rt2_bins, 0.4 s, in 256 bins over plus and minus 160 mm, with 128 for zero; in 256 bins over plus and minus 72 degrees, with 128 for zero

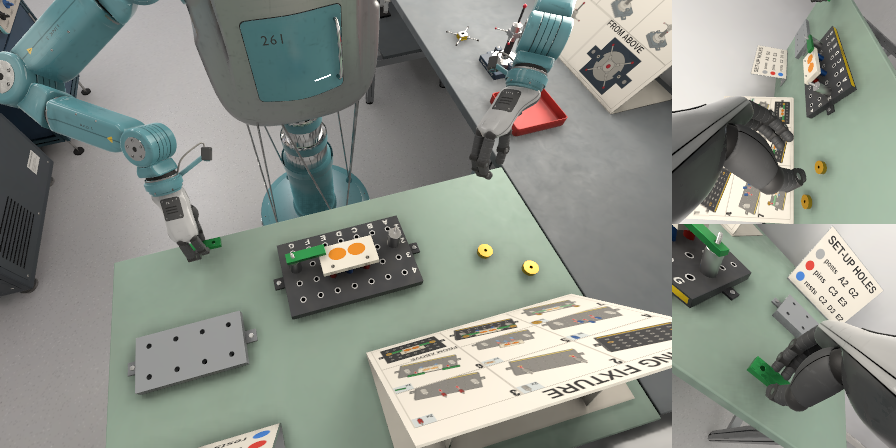R 416 -288 49, 0 0 -100, 100 -2 0, 15, tips 15 31 124, 23 61 126, 6 61 125. L 470 297 163, 38 5 -92, -47 87 -15, 38, tips 15 -20 124, 24 -73 125, 6 -73 125. Base. Camera 833 -79 719, -50 9 -86, 26 97 -4

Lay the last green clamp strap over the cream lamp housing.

0 142 183 152 128 128 129 254 128 128 128 128 128 128 128 128 128 128 128 128 128 128 128 154 128 128 128 128 128 128 128 128 128 128 128 128
